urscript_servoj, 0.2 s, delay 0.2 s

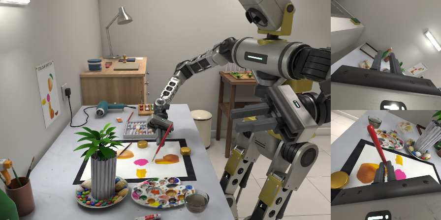R joints 37 59 -71 98 -48 25 63, 434 -143 78, 34 81 -47, 88 -8 48, 8. L joints 109 101 -111 117 -103 5 -143, 497 396 386, 96 -28 -10, -20 -86 47, 22. Torso joints 426. Base. Camera 812 762 572, -38 -86 -34, -91 40 0
servoj([0.6407, 1.0384, -1.2354, 1.7143, -0.8434, 0.4350, 1.1014]) # right
rq_move(236) # right
servoj([1.9031, 1.7603, -1.9375, 2.0437, -1.7901, 0.0895, -2.4994]) # left
rq_move(204) # left
set_torso([0.426])
set_base([0.000, 0.000, 0.0000])

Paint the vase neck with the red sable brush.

servoj([0.6554, 1.0369, -1.2550, 1.7230, -0.8604, 0.4224, 1.1269]) # right
rq_move(254) # right
servoj([1.9041, 1.7588, -1.9382, 2.0428, -1.7916, 0.0900, -2.4975]) # left
set_base([0.000, 0.000, 0.0003])
